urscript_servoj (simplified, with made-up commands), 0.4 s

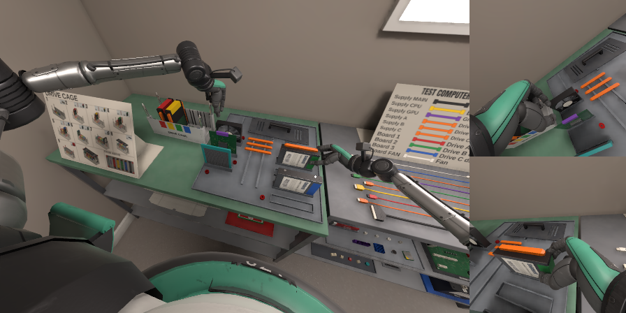R joints 38 48 -53 80 100 -28 12, 559 -163 67, -1 74 -67, 100 1 0, 24, tips 15 27 124, 23 66 125, 7 66 126, -10 40 66, -22 39 59. L joints 97 58 -97 107 61 -63 57, 542 217 233, 0 -1 -100, -100 -1 0, 9, tips 15 -30 124, 15 -63 126, 7 -44 74, -10 -40 66, -21 -39 59. Torso joints 360. Base. Head 17 49. Camera 87 23 564, 61 19 -77, 28 -96 -1
right: servoj([0.6558, 0.8448, -0.9221, 1.3980, 1.7500, -0.4891, 0.2052])
right: rq_move(192)
right: set_thumb([0.015, 0.027, 0.124])
right: set_index([0.023, 0.066, 0.125])
right: set_middle([0.007, 0.066, 0.126])
right: set_ring([-0.010, 0.040, 0.066])
right: set_little([-0.022, 0.039, 0.059])
left: servoj([1.6884, 1.0195, -1.6947, 1.8606, 1.0722, -1.1066, 0.9953])
left: rq_move(232)
left: set_thumb([0.015, -0.030, 0.124])
left: set_index([0.015, -0.063, 0.126])
left: set_middle([0.007, -0.044, 0.074])
left: set_ring([-0.010, -0.040, 0.066])
left: set_little([-0.021, -0.039, 0.059])
set_torso([0.360])
set_base([0.000, 0.000, 0.0000])
set_head([0.2882, 0.8494])

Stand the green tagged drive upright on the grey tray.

right: servoj([0.7124, 0.8853, -0.9591, 1.4911, 1.6462, -0.4921, 0.3820])
right: rq_move(236)
right: set_thumb([0.016, 0.042, 0.120])
right: set_index([0.022, 0.060, 0.123])
right: set_middle([0.006, 0.057, 0.123])
right: set_ring([-0.010, 0.040, 0.063])
right: set_little([-0.021, 0.040, 0.057])
left: servoj([1.6898, 1.0215, -1.6938, 1.8611, 1.0748, -1.1096, 0.9934])
left: rq_move(231)
left: set_index([0.015, -0.064, 0.126])
set_base([0.000, 0.000, -0.0002])
set_head([0.2874, 0.8468])
